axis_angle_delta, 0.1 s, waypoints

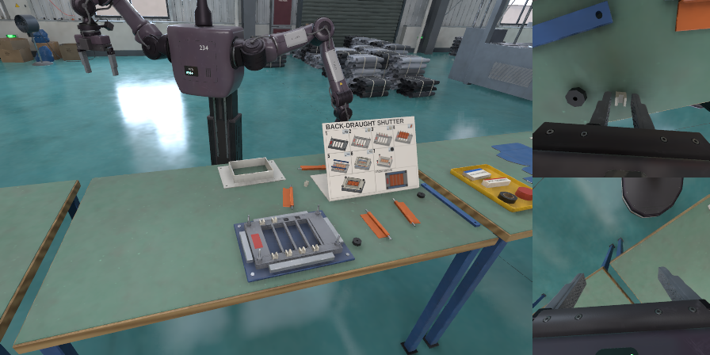R 344 -293 1213, 0 0 -100, 0 100 0, 110. L -39 620 821, 0 0 -100, 19 -98 0, 29. Base. Camera 1237 579 1449, -82 -20 -54, -26 97 3

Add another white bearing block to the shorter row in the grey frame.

right position: 0.0 0.0 0.0; rotation: 0.85 -0.53 -0.05 0.1
left position: 0.0 0.0 0.0; rotation: 0.19 -0.12 -0.97 0.5; gripper: 0.0
base: 0.0 0.0 0.0
